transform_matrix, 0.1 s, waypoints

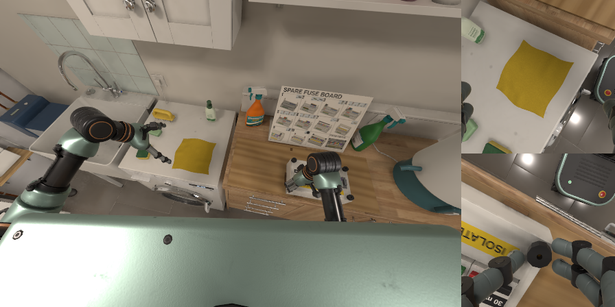R 333 -275 97, 1 1 -100, -38 93 0, 26, tips 0 -22 145, 12 21 146, -12 21 146. L 439 270 257, 35 -32 -88, -92 -32 -25, 126, tips 0 75 145, 12 -74 147, -12 -74 147. Base. Camera 118 3 760, 49 1 -87, 3 -100 0
right matrix: -0.926 -0.377 0.006 0.333 -0.377 0.926 0.007 -0.275 -0.008 0.004 -1.000 0.097; gripper: 0.026; thumb: 0.000 -0.022 0.145; index: 0.012 0.021 0.146; middle: -0.012 0.021 0.146
left matrix: 0.199 -0.916 0.349 0.439 -0.892 -0.317 -0.324 0.270 0.407 -0.247 -0.880 0.257; gripper: 0.126; thumb: 0.000 0.075 0.145; index: 0.012 -0.074 0.147; middle: -0.012 -0.074 0.147
base: 0.000 0.000 0.000

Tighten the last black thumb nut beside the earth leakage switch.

right matrix: -0.441 -0.898 0.001 0.333 -0.898 0.441 0.002 -0.273 -0.003 0.000 -1.000 0.098
left matrix: 0.198 -0.917 0.346 0.438 -0.891 -0.316 -0.326 0.270 0.408 -0.244 -0.880 0.257
